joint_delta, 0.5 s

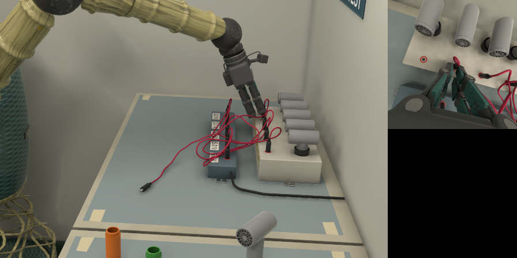R joints 143 19 33 89 -54 -51 47, 884 -146 93, 41 -3 -91, -9 -100 -1, 10. Torso joints 318. Camera 644 -1654 627, 4 93 -37, 100 -3 3

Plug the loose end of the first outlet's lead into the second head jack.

R487501497508488514511490
